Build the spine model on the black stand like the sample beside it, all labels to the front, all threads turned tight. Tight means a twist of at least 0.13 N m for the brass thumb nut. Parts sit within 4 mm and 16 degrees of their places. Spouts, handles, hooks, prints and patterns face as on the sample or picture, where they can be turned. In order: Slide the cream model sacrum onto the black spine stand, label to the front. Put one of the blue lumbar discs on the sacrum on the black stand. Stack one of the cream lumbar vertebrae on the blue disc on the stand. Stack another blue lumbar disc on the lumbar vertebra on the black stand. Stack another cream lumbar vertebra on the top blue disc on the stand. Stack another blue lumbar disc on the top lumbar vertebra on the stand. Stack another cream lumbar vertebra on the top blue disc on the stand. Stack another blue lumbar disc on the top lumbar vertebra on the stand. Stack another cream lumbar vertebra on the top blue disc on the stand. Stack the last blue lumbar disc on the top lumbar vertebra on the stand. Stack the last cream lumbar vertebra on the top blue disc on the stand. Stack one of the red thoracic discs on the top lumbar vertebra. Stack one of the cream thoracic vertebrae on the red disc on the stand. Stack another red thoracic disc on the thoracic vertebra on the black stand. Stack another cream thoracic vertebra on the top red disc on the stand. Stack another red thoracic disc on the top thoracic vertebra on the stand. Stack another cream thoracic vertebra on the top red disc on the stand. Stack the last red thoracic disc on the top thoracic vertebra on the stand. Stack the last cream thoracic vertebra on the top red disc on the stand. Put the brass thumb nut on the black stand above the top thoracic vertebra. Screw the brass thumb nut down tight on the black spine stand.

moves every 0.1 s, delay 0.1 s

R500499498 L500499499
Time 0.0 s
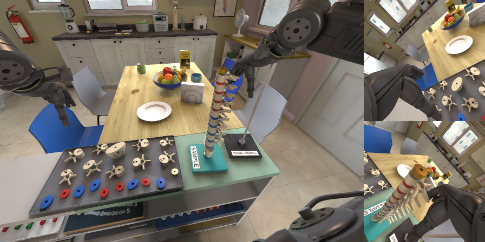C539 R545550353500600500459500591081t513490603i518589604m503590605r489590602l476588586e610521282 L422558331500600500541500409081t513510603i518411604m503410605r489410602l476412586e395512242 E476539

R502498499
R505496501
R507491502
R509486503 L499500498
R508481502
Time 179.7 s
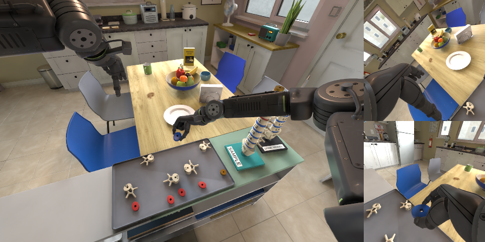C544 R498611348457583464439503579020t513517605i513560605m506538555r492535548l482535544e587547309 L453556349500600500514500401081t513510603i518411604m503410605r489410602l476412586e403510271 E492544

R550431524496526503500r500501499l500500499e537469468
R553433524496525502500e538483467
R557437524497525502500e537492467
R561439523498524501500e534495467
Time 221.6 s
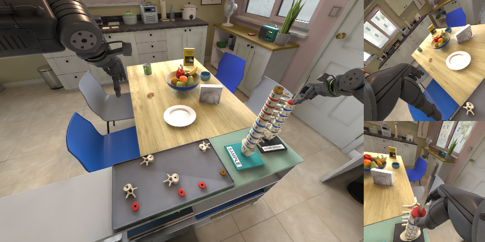C544 R624590378460590516539501592023t512515605i512563606m506537561r492534555l482533549e621555275 L453557349500600500514500401081t513510603i518411604m503410605r489410602l476412586e402510271 E492544

R498474445498489497500
R491488430497489497500
R483507422496490497500e519496431
R476520421495492497500e513498429
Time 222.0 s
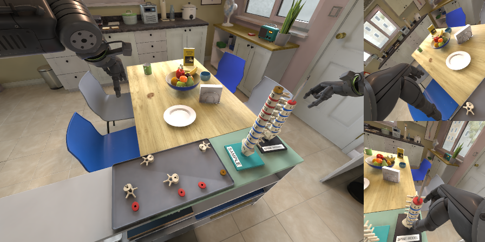C544 R624582362462592511529501596032t512509605i512570606m505537562r492534555l482533550e626552263 L453557349500600500514500401081t513510603i518411604m503410605r489410602l476412586e402510271 E492544

R469532425494493497500e508500434
R464539429493495497500
R459545436493495497500
R454550441493496497500
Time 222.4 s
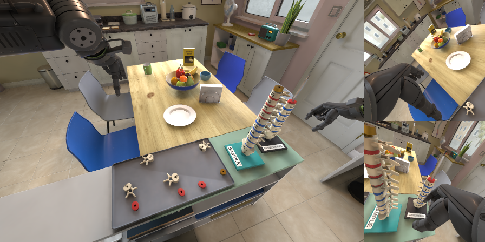C544 R615591339466594503522505597032t512508605i512570606m505537562r492534555l482533550e629551242 L453556349500600500514500401081t513510603i518411604m503410605r489410602l476412586e403510272 E492544

R449553450493496497500
R444555458493497497500
R439557469494497497500
R436557479494497497500
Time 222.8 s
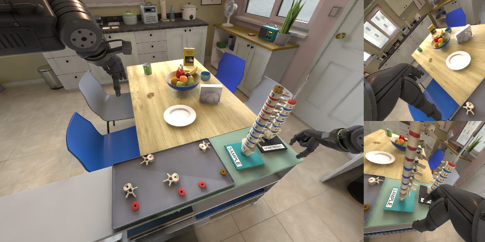C544 R600608324470595495519511597032t512508605i512570606m505537562r492534555l482533550e628549232 L453556350500600500514500401081t513510603i518411604m503410605r489410602l476412586e403510272 E492544

R433555493495496498500
R431552505496496498500
R430547519497496498500
R431543530499496498500
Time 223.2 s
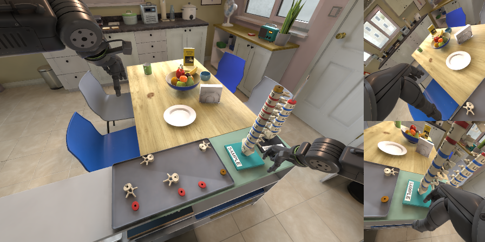C544 R580626322473596489516516597032t512508605i512570606m505537562r492534555l482533550e629551244 L453556350500600500514500401081t513510603i518411604m503410605r489410602l476412586e403510272 E492544

R433537540502495498500e475529587
R435532548505494498500
R438526554508493499500
R442522559510492500500
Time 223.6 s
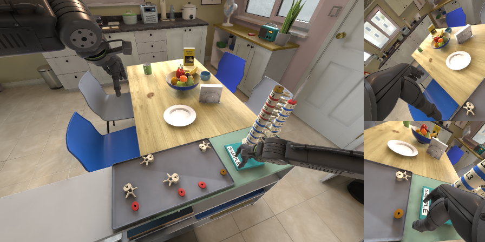C544 R559639334476596488511515598032t512508605i512570606m505537562r492534555l482533550e623560270 L453556349500600500514500401081t513510603i518411604m503410605r489410602l476412586e403510272 E492544

R446517561511491500500
R451513561511490500500
R458509556509489500500e458512543
R466506548506488499500
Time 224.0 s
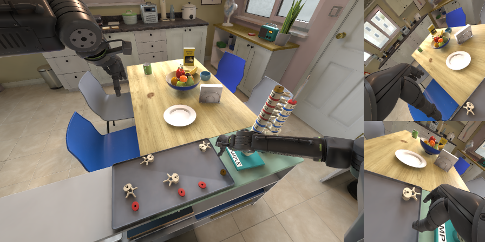C544 R542645353477597496501504600032t512508605i512570606m505537562r492534555l482533550e610568289 L453556349500600500514500401081t513510603i518411604m503410605r489410602l476412586e403510271 E492544

R475504536504487498500
R482503524502487498500
R490501513
R495500506501495499500
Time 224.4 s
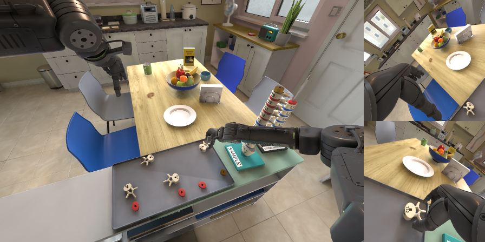C544 R534647364479598496487501599032t512508605i512570606m505537562r492534555l482533550e599569299 L453556349500600500514500401081t513510603i518411604m503410605r489410602l476412586e403510271 E492544

R498500502501498500500
hold
hold
hold
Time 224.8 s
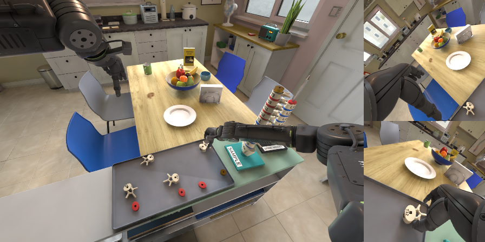C544 R533647365479598496484500599032t512508605i512570606m505537562r492534555l482533550e597569301 L453556349500600500514500401081t513510603i518411604m503410605r489410602l476412586e403510271 E492544

hold
hold
R501499499
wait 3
R495507498500499500500
R489515497500498499500
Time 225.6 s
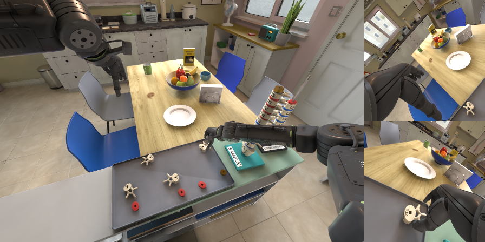C544 R533647365479598496484500599032t512508605i512570606m505537562r492534555l482533550e598569300 L453556349500600500514500401081t513510603i518411604m503410605r489410602l476412586e403510271 E492544

R487523496
R489526497
R493523498
R497518498t500502500i500498500
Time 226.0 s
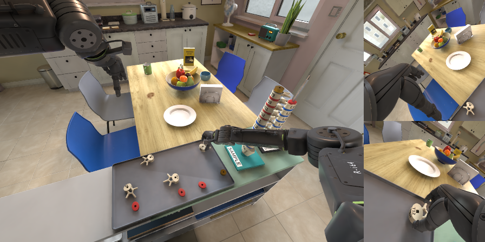C544 R530654365480598496482501598032t512508605i512570606m505537562r492534555l482533550e594573302 L453556349500600500514500401081t513510603i518411604m503410605r489410602l476412586e403510271 E492544

R499511498t500504500i500496500
R500506499
R500503499t500504500i500495500
Rt500504500i500494500
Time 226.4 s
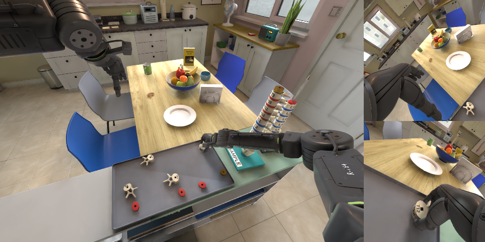C544 R529658365480598496482501598027t512512605i512566606m505537562r492534555l482533550e593576302 L453556349500600500514500401081t513510603i518411604m503410605r489410602l476412586e403510271 E492544

Rt500504500i500494500
Rt500504500i500493500
Rt500504499i500494499
Rt501510498i501489497m500500498r500500498l500500499
Rt501516497i502484496m500500497l500500498
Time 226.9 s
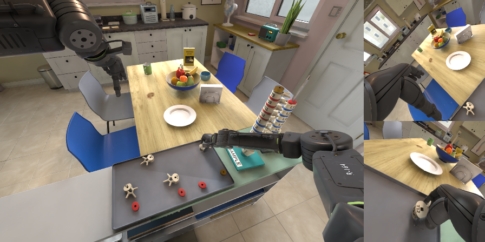C544 R529658365480598496482501598023t512514605i512562606m505537562r492534555l482533550e592577302 L453556349500600500514500401081t513510603i518411604m503410605r489410602l476412586e403510271 E492544

Rt501518497i502484496r500500497l501500498
R500498499501499500500t501519496i502483496m500500497l501501498
R499495499501496500500r500500498l501501498
R499490498500491500500t502519496i503482495m501500497r500500498l500500498
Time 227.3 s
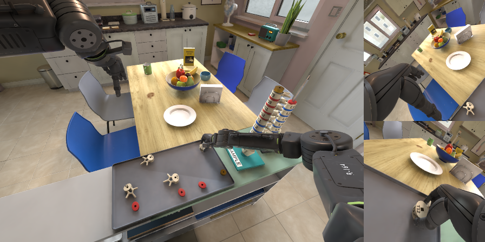C544 R529658365480598496482500598021t512515605i513560605m505537559r492534553l483533548e592577302 L453556349500600500514500401081t513510603i518411604m503410605r489410602l476412586e403510271 E492544

R494488495499482499500r500500498l500500498
R488486490499473499500i502481495m500500497r500500498l500500498e491467516
R477484483499465497500r500500498e481461522
R468483478499461494500e477464521
